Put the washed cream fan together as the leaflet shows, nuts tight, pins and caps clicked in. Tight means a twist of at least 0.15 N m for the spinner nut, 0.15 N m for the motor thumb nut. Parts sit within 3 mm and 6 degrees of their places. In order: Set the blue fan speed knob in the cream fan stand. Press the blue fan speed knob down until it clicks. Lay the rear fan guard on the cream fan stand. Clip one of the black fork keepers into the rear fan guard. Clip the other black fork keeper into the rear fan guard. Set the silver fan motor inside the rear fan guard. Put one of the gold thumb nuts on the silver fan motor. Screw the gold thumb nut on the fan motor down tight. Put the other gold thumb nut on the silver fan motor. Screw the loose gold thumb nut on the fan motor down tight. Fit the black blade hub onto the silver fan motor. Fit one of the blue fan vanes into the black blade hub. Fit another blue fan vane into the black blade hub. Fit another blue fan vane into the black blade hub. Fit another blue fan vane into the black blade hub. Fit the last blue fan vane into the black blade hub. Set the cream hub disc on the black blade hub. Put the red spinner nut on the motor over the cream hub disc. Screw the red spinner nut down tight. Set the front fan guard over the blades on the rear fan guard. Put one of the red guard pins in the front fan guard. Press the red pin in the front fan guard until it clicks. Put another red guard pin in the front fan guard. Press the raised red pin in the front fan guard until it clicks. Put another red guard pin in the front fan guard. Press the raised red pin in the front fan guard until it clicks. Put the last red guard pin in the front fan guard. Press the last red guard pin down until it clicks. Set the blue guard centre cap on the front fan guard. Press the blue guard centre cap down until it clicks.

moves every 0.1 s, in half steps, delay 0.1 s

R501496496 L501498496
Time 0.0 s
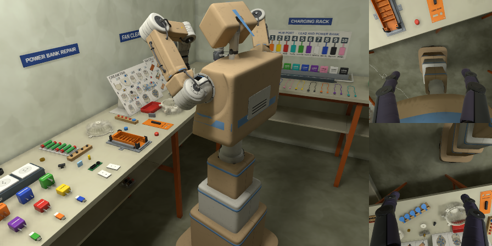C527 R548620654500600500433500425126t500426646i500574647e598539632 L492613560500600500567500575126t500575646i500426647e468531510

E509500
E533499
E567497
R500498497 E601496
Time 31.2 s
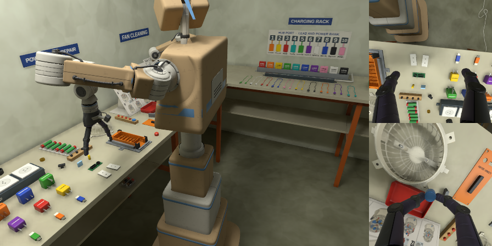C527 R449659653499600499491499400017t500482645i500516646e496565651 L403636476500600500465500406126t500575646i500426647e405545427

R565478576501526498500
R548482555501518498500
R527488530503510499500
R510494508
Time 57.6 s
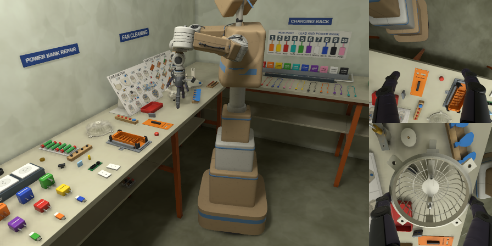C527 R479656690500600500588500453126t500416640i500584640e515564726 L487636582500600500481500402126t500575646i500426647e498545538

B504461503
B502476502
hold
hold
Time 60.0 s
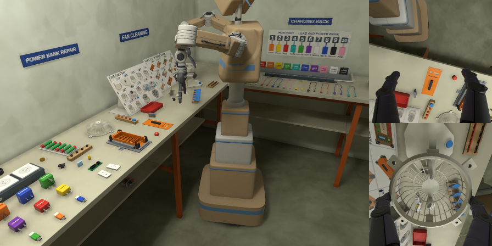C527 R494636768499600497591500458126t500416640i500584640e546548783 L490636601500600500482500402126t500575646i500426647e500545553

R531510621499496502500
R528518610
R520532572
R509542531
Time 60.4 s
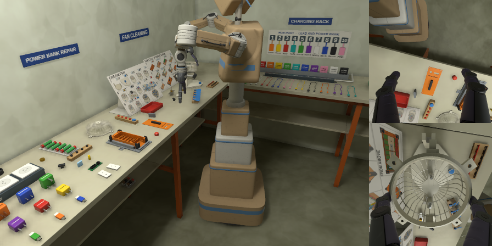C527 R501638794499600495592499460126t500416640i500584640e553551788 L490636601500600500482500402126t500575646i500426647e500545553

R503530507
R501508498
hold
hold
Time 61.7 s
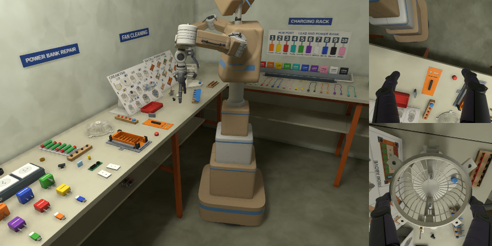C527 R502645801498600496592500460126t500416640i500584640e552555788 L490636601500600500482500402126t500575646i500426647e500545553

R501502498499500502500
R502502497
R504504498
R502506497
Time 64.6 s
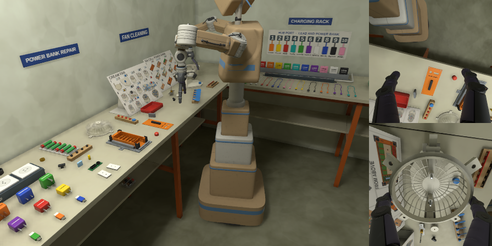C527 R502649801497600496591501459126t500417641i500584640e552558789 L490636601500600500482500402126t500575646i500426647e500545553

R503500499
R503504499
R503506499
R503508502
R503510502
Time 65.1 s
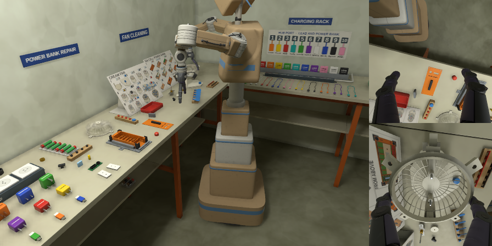C527 R502650801497600496591501459126t500417641i500584640e552558789 L490636601500600500482500402126t500575646i500426647e500545553

R503496499500500500500
R504492500
hold
hold
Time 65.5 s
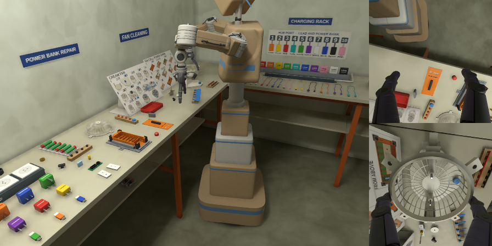C527 R502650801498600496591501460126t500416641i500584640e552558789 L490636601500600500482500402126t500575646i500426647e500545553

hold
hold
R503486499492502502500
R503476499484502507500
R501470498481500509500
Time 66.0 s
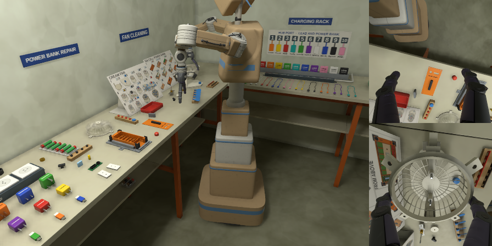C527 R502650801497600496591501459126t500416641i500584640e552558789 L490636601500600500482500402126t500575646i500426647e500545553

R501470498482500508500
R502478497488500505500
hold
hold
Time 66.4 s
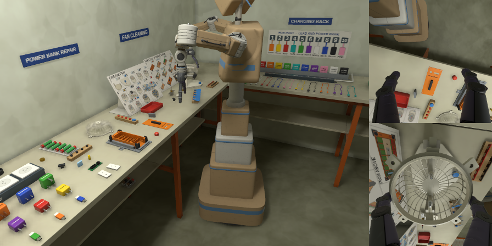C527 R502644801492598482591500459126t500416641i500584640e554557790 L490636601500600500482500402126t500575646i500426647e500545553

Rt500514505i500473509
hold
hold
hold
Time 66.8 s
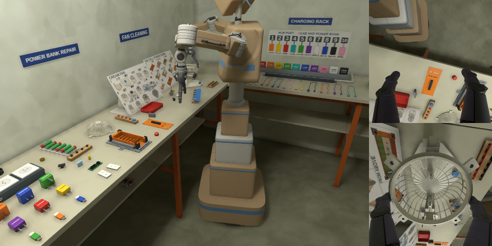C527 R502644801492598482591500459126t500416640i500584640e554557790 L490636601500600500482500402126t500575646i500426647e500545553

hold
hold
R504498493511496493500
R505500491521494489500
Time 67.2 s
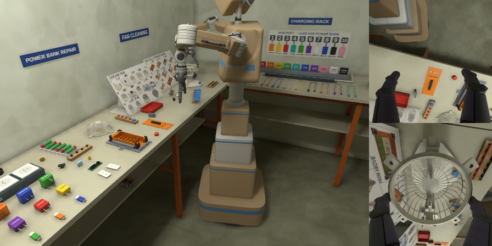C527 R502644801492598483591500459126t500416640i500583640e554557790 L490636601500600500482500402126t500575646i500426647e500545553

R502498492517494491500
R503496495506498497500
hold
hold
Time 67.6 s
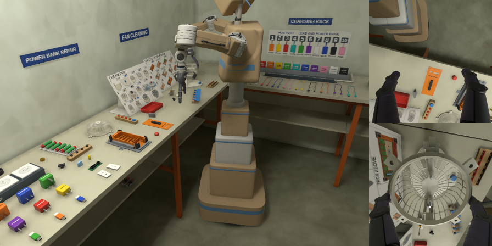C527 R502645800498600492592499462126t500416640i500583641e552556789 L490636601500600500482500402126t500575646i500426647e500545553

hold
R501498498t500516507i500475509
R501502498503502499500
R501504498
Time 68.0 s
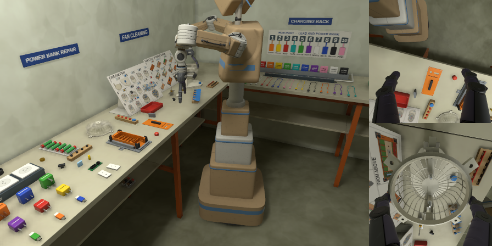C527 R502645800498600491592499462126t500416640i500583641e552556789 L490636601500600500482500402126t500575646i500426647e500545553

R503504499
R503504499
R504504498
R502504497
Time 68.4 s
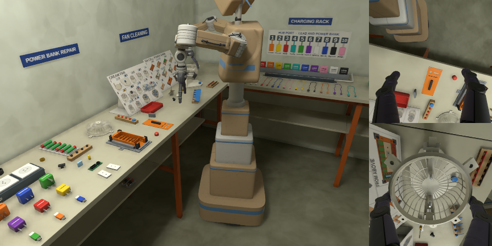C527 R502647801498600492592499461126t500416640i500583641e551557788 L490636601500600500482500402126t500575646i500426647e500545553

R502506497
R503508499
R504494498
R504488498
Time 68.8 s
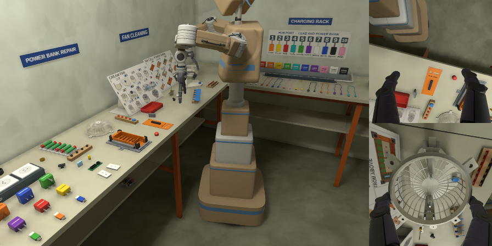C527 R502649800498600493592499461126t500416640i500583641e551558788 L490636601500600500482500402126t500575646i500426647e500545553

Ri500476508
hold
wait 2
R501496498
R501498498
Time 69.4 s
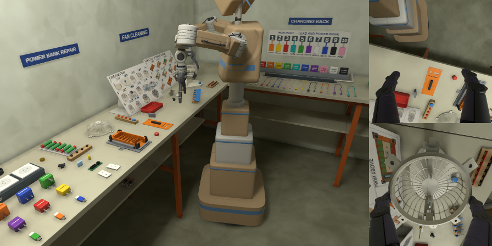C527 R502648801498600492592499461126t500416640i500583641e551558788 L490636601500600500482500402126t500575646i500426647e500545553

R502498497502500501500
R505498496
R505498499
R503498499
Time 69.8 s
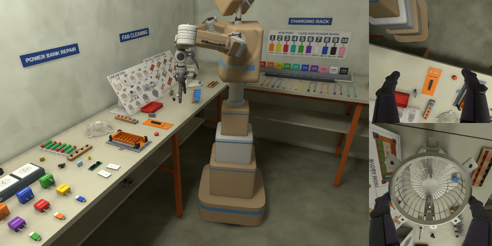C527 R502648801498600493592499461126t500416640i500583641e552558789 L490636601500600500482500402126t500575646i500426647e500545553

R501498498
R500498496500502500500
R502498497
R503498499
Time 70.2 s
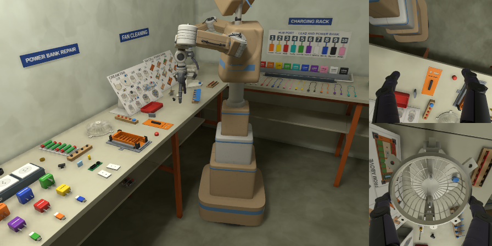C527 R502648801498600493592499461126t500416640i500583641e551558788 L490636601500600500482500402126t500575646i500426647e500545553

R504498498t500517507i500477508
R506498497500498500500
R506500497
R504498498
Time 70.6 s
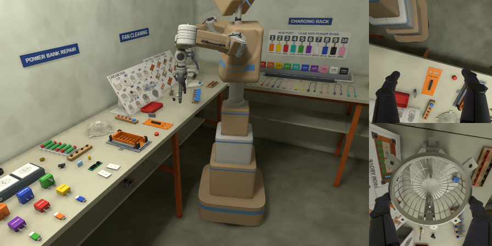C527 R502649801498600493592499460126t500416640i500583641e552558789 L490636601500600500482500402126t500575646i500426647e500545553

hold
hold
R504498498
R504502498
R502506497
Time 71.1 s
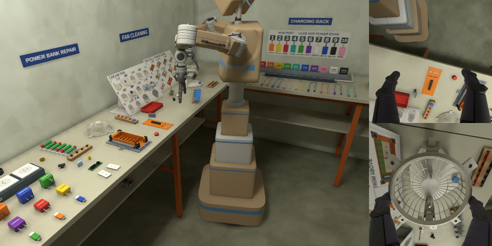C527 R502649801498600493592499461126t500416640i500583641e552558789 L490636601500600500482500402126t500575646i500426647e500545553

R502506497
R502504497
R502504497
R502494497
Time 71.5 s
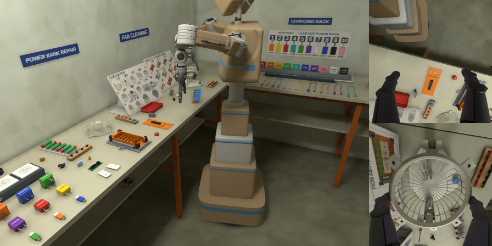C527 R502651801498600493592499461126t500416640i500583641e551559789 L490636601500600500482500402126t500575646i500426647e500545553

Rt500518507i500478507
hold
hold
hold
hold
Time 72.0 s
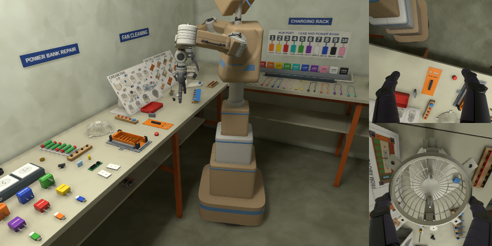C527 R502651801498600493592499461126t500416640i500583640e551559788 L490636601500600500482500402126t500575646i500426647e500545553

hold
R504500498
R505504496
R505506496
R504508498
R504508498
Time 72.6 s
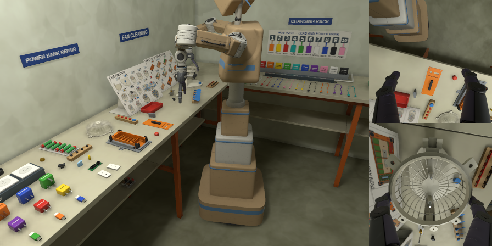C527 R502652801497600493592500461126t500416640i500583640e551560789 L490636601500600500482500402126t500575646i500426647e500545553

R504506498
R504506498
R504506498e492516498
hold
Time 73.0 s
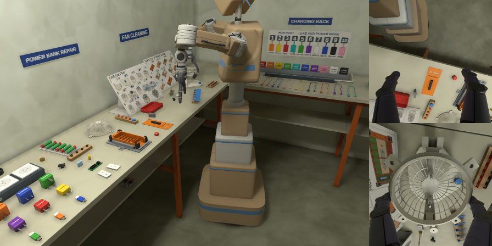C527 R501654801498600493592499461126t500416640i500583640e551561788 L490636601500600500482500402126t500575646i500426647e500545553

hold
R504496498
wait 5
Rt500512505i500484506
Rt500503502i500496502
Rt500499499i500501499
Rt500497498i500503498
Rt500494495i500506496
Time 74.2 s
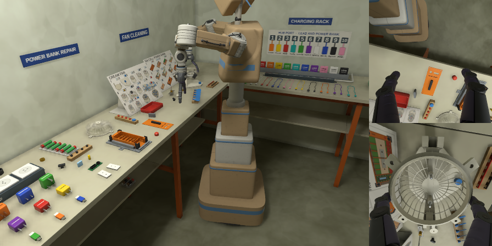C527 R502654801498600493592499461126t500415639i500585639e551562788 L490636601500600500482500402126t500575646i500426647e500545553

R504496498t500488490i500514492
Rt500488490i500511494
Rt500493495i500507496
hold
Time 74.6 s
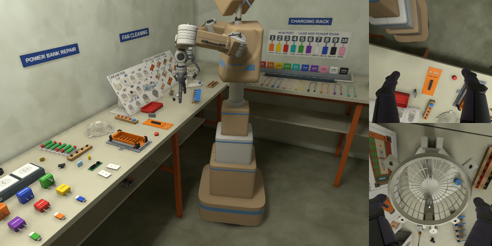C527 R502654801498600493592499461126t500406633i500594634e551562788 L490636601500600500482500402126t500575646i500426647e500545553

Rt500501501
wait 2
R502492497
R502472497
R504450498500502500500
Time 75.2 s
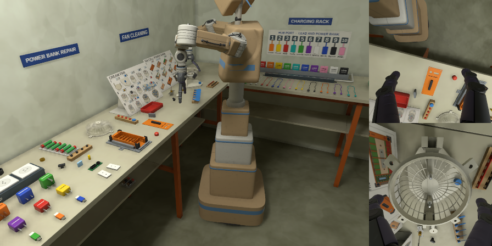C527 R502654801498600493592499461126t500403630i500597632e551562788 L490636601500600500482500402126t500575646i500426647e500545553

R504442498
R504450498
R502470497
hold
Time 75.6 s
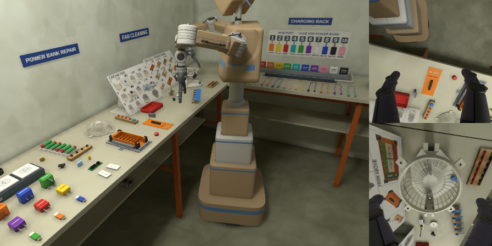C527 R502644801497600493592500460126t500403630i500597632e553558789 L490636601500600500482500402126t500575646i500426647e500545553

hold
hold
hold
Rt500503504i500496503
Rt500511509i500489508
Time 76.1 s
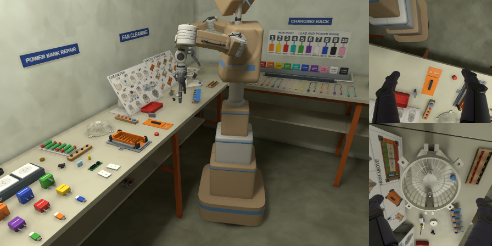C527 R502643801498600493592499460126t500403630i500597632e552557789 L490636601500600500482500402126t500575646i500426647e500545553

Rt500518513i500481512
Rt500519512i500480512
hold
Rt500507504
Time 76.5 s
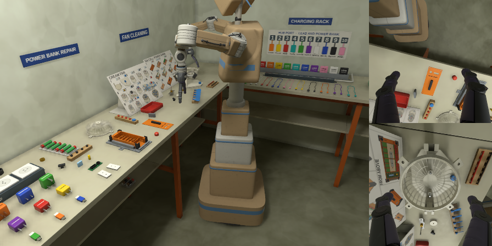C527 R502643801498600493592499460126t500419642i500582642e552557789 L490636601500600500482500402126t500575646i500426647e500545553

hold
hold
R497482477500504500500t500507500i500492500
R492468455502508501500t500512500i500487500
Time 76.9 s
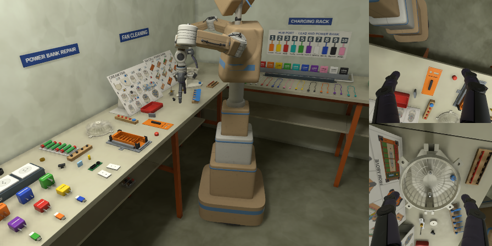C527 R502643801498600493592499460126t500426646i500574646e552557789 L490636601500600500482500402126t500575646i500426647e500545553

R483468434503512499500i500488500
R480478421501514498500t500509500i500489500e479482485
R478484412501516498500t500507500i500488500e471478478
R477488410501518498500i500488500
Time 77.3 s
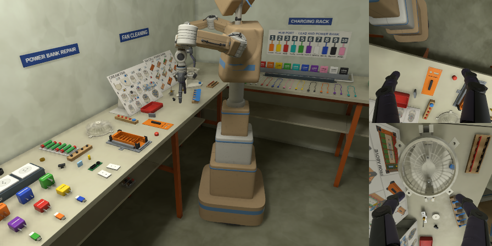C527 R498638789497600494588500453106t500438646i500561647e551554788 L490636601500600500482500402126t500575646i500426647e500545553

R477494410501518498500t500505500i500488500
R476502411500518500500t500506500i500488500e459494471
R477512414500518500500t500507500i500488500e455496466
R477520414500516500500t500508500i500488500e451506462
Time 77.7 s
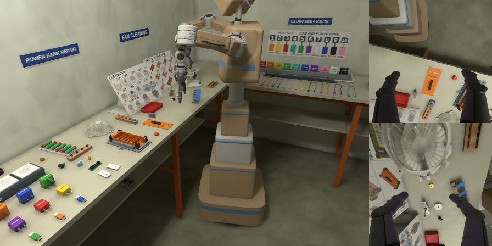C527 R493638771498600496582500442085t500445646i500547647e545552783 L490636601500600500482500402126t500575646i500426647e500545553

R480528416501516498500t500508500i500488500e450516459
R477528417500516500500t500508500i500490500
R479528418500516500500t500508500i500495500
R479530418500516500500t500508500i500496500
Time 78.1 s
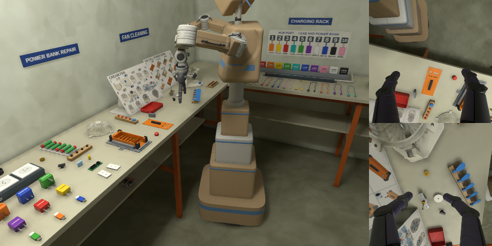C527 R487643753498600497574500433062t500455646i500533647e535554775 L490636601500600500482500402126t500575646i500426647e500545553

R479530418501516498500t500511500
R477530417503518499500t500501499i500496499
R477528417502518501500t500506499i500488498
R478528420500516500500t500503499i500497499
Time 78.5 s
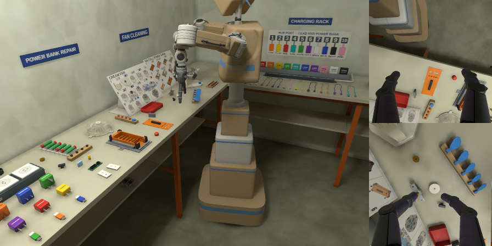C527 R483649738499600498567499425049t500465647i500530647e525559763 L490636601500600500482500402126t500575646i500426647e500545553

R478530420500516500500t500510499i500490498
R478530420500516500500t500503500i500506501
R479530418502516501500
R480532423502514501500t500499501
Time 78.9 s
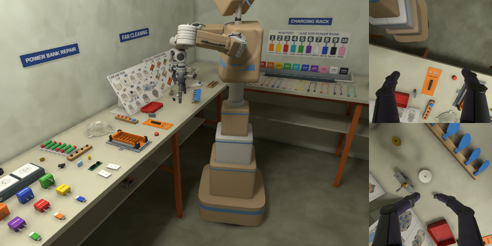C527 R477656722499600499557500418035t500470645i500522645e518565748 L490636601500600500482500402126t500575646i500426647e500545553

R486536441500512500500
R491538460500508500500
R496522484
R502506497
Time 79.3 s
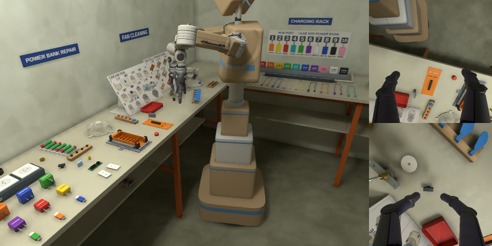C527 R473665706501600500548500412042t500470646i500529646e514572732 L490636600500600500482500402126t500575646i500426647e500545553

hold
hold
hold
hold
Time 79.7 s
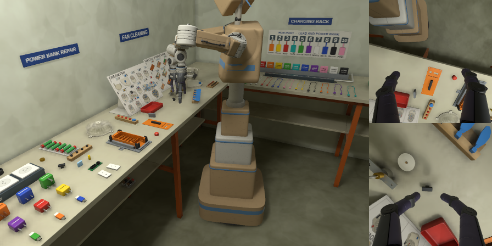C527 R473666706500600500548500412042t500470646i500529646e514573731 L490636601500600500482500402126t500575646i500426647e500545553

hold
R504498505
R505498508
hold
hold
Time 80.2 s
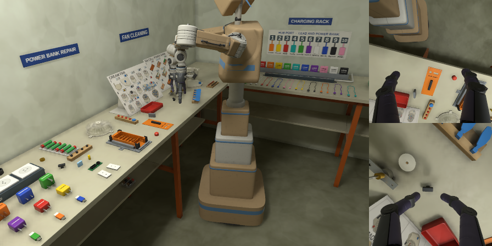C527 R473666706500600500548500412042t500470646i500529646e514573732 L490636601500600500482500402126t500575646i500426647e500545553

hold
R497514505500502500500
R491532507
R492544505
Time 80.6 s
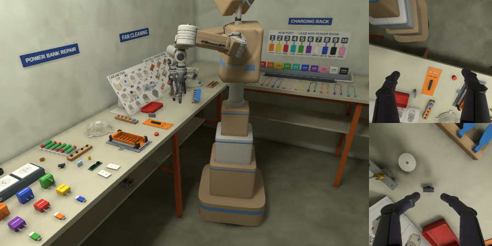C527 R472668707500600500548500412042t500470646i500529646e514574731 L490636601500600500482500402126t500575646i500426647e500545553

R495548504
R500544504
R502532504
R503516502
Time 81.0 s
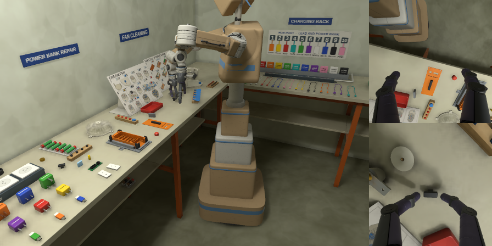C527 R470678707501600500548500412042t500470646i500529646e516581724 L490636600500600500482500402126t500575646i500426647e500545553

hold
hold
Rt500506500i500494500
Rt500504499i500496499
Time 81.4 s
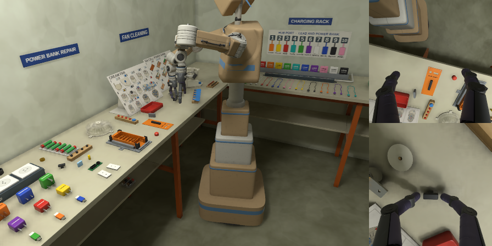C527 R470680707500600500548500412042t500470646i500529646e516583722 L490636601500600500482500402126t500575646i500426647e500545553

Rt500514496i500481494
Rt500505500i500496500
Rt500500501i500501501
Rt500509497i500486496
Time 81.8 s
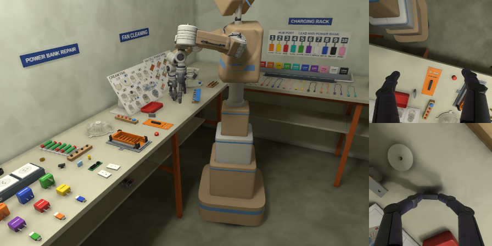C527 R470680707500600500548500412028t500477645i500522645e516583722 L490636601500600500482500402126t500575646i500426647e500545553

Rt500521491i500468485
Rt500529485i500458476
Rt500528486
Rt500529486i500459477
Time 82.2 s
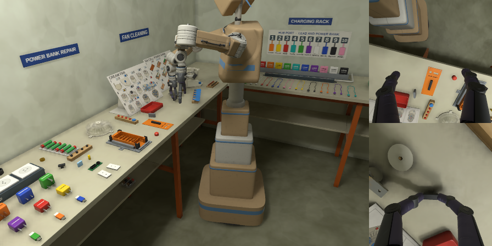C527 R470680707500600500548500412025t500479645i500521645e516583722 L490636601500600500482500402126t500575646i500426647e500545553

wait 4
R506494501
R506480501
R506466501
R505462503
